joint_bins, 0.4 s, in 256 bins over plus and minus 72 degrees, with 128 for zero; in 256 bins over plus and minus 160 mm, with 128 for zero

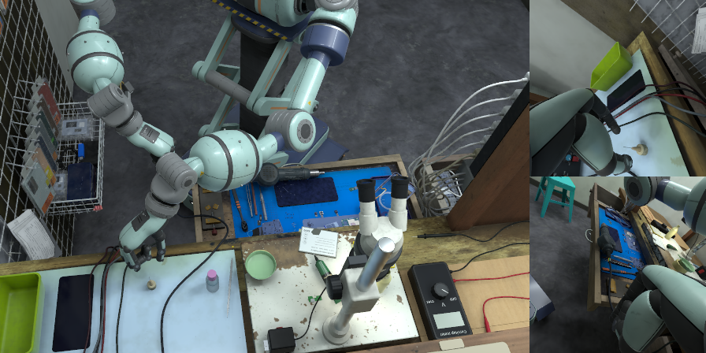R joints 83 11 -89 69 114 -65 -58, 543 75 90, 0 -1 -100, -31 95 -1, 0, tips 21 44 80, 17 48 125, 6 44 74, -10 40 66. L joints 65 18 -32 59 28 -73 -17, 775 255 142, 16 32 -93, -90 44 0, 21, tips 15 -22 124, 15 -71 125, 6 -43 74, -10 -40 66. Torso joints 259. Camera 1011 662 1103, -48 -29 -83, -59 80 6

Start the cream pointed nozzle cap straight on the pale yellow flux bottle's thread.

128 128 128 128 128 128 128 0 128 128 128 128 128 128 128 128 128 128 128 128 128 126 135 120 128 130 143 55 128 128 128 128 128 128 128 128 128 128 128 128 128
